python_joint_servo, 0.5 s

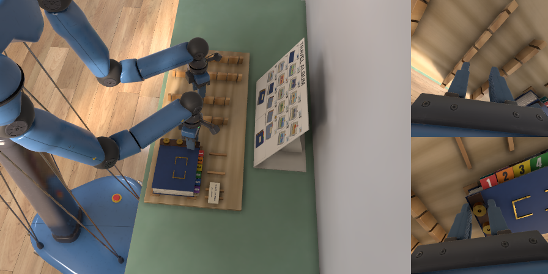R joints -37 22 76 0 -98 -128, 470 81 78, 0 0 -100, -25 -97 0, 31. L joints 11 10 99 0 -109 -164, 483 296 107, 1 0 -100, 46 -89 0, 37. Torso joints 751. Base. Camera 545 -805 1399, -2 57 -82, 100 4 0
right.servo_j([-0.649, 0.385, 1.329, 0.004, -1.716, -2.241])
right.gripper.move(0.031)
left.servo_j([0.198, 0.168, 1.732, 0.001, -1.894, -2.856])
left.gripper.move(0.037)
torso.move(0.751)
base.move(0.000, 0.000, 0.000)

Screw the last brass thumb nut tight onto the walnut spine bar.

right.servo_j([-0.652, 0.383, 1.332, -0.002, -1.712, -2.873])
right.gripper.move(0.000)
